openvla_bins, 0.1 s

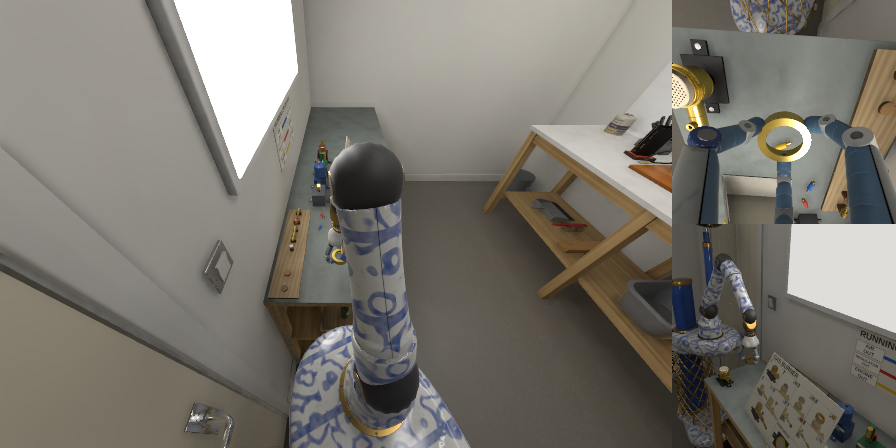R 16 113 796, -1 69 72, -89 -34 31, 51, tips 0 -33 146, 29 17 146, -29 17 146. Base. Camera 759, 0 -70 -71

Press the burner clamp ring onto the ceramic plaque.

145 131 123 128 138 140 66 128 128 128 128 128 128 128 128 128 128 128 128
